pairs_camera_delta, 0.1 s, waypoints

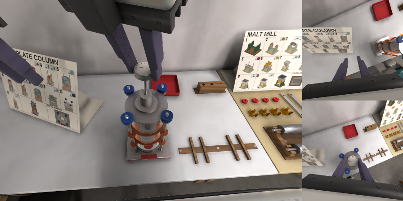R -13 -61 246, 15 34 93, 90 35 -27, 43. L -301 -55 308, 3 52 86, 98 14 -12, 37. Base. Head -4 51. Camera 523, 0 -63 -78

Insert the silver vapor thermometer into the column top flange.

R: position x=+0 y=+12 z=+15 rotation rx=-0.4 ry=+0.0 rz=+0.0 grip=-9 | L: position x=+0 y=+0 z=+0 rotation rx=+0.0 ry=+0.4 rz=+0.7 | base forward=+0 left=+0 turn_left=+0.0 | head pan=+0.5 tilt=-0.2
